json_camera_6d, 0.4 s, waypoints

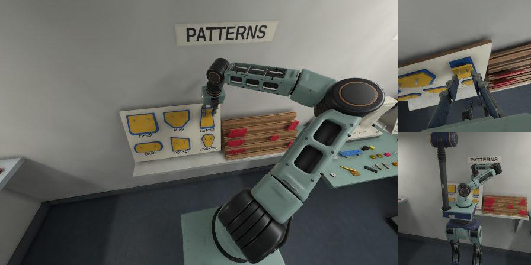R 52 -107 727, -6 39 92, 99 -13 11, 38. Base. Head -10 48. Camera 771, 0 -67 -74
{"arm": {"position": [0.052, -0.107, 0.727], "rotation": [-0.160, -0.912, 0.378, 0.985, -0.126, 0.114], "gripper": 0.038}, "base": [0.000, 0.000, 0.000], "head": [-0.176, 0.837]}

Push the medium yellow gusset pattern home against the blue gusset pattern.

{"arm": {"position": [0.048, -0.116, 0.751], "rotation": [-0.159, -0.912, 0.379, 0.986, -0.125, 0.114], "gripper": 0.038}, "base": [0.000, 0.000, 0.000], "head": [-0.176, 0.837]}
